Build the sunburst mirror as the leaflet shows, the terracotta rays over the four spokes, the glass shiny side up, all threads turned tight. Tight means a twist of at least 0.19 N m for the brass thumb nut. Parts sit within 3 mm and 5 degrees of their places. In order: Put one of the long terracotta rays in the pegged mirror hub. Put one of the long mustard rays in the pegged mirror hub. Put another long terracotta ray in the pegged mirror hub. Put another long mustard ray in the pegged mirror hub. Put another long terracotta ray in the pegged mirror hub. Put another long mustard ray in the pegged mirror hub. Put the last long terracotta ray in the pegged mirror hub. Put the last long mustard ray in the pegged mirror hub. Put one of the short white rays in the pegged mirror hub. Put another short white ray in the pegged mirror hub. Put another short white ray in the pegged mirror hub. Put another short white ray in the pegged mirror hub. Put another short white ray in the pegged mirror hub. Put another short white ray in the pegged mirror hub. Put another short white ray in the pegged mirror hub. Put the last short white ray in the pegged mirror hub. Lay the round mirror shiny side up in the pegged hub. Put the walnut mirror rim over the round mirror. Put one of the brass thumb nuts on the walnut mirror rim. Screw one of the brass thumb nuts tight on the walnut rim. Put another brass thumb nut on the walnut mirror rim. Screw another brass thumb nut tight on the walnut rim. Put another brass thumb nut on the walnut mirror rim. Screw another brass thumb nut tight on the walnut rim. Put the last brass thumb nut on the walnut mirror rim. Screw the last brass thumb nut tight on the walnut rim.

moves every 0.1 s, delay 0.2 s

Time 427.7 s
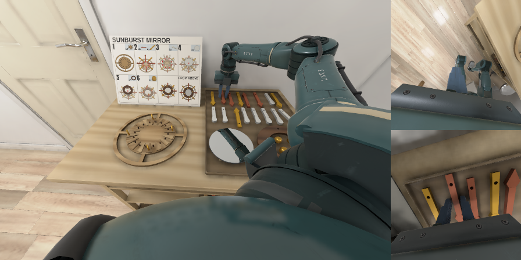C546 R536597408500600500600500497018e572529342 L404556255500600500581500559000e379513185 E463546

hold
R500499500
R500494499
R499487497500499500500
R497476491500494500500
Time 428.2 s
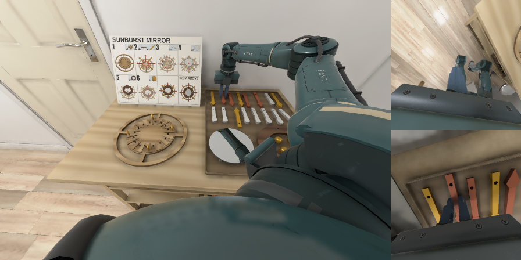C546 R536596408500600500600500497013e572529342 L404556255500600500581500559000e379513185 E463546

R495468483500487500500
R490472467500476500500
R485483453500466500500
R484492450500461500500e523500486
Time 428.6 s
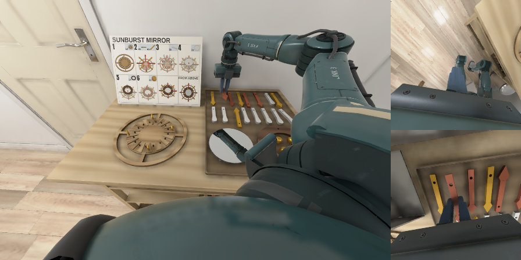C546 R534585402500600501599500511013e576527340 L404556255500600500581500559000e379513185 E463546

R484498453499460500500e517502489
R483501456499460500500
R483501459499460500500
R480500463499460500500
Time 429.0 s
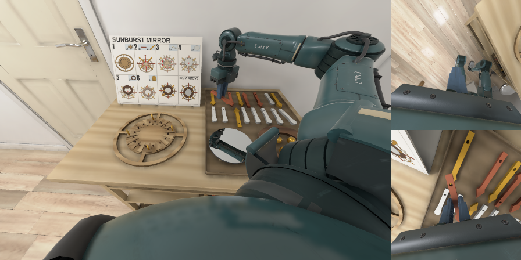C545 R527582381500600501577500564013e586527334 L404556255500600500581500559000e379513185 E463546

R477501466500460500500
R474501470500460500500 L500500500
R471500474500460500500e484490509
R467500480499461500500e479485511
